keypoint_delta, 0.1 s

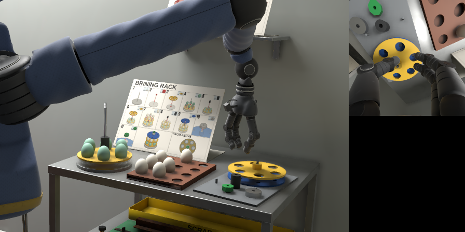R 244 434 1716, 1 100 6, -53 -5 84, 36, tips 0 -30 176, 15 28 178, -15 29 178. Base. Camera 1358, 1 20 98, 100 -4 0

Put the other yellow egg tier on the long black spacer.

R544508507499498482499503493t500500500i500500500m500501500 B500500500
